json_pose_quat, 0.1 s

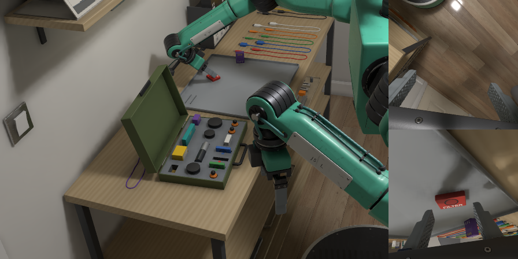R 637 -499 43, -49 -43 -76, 66 -75 0, 60. L 342 491 343, -1 0 -100, -30 96 0, 110. Base. Camera 295 1333 1118, 18 -79 -59, -98 -16 -10
{"right": {"position": [0.637, -0.499, 0.043], "rotation": [0.121, 0.878, 0.333, -0.322], "gripper": 0.060}, "left": {"position": [0.342, 0.491, 0.343], "rotation": [0.003, 0.150, -0.989, -0.001], "gripper": 0.110}, "base": [0.000, 0.000, 0.000]}

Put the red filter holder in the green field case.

{"right": {"position": [0.636, -0.500, 0.028]}, "left": {"position": [0.342, 0.490, 0.343]}}
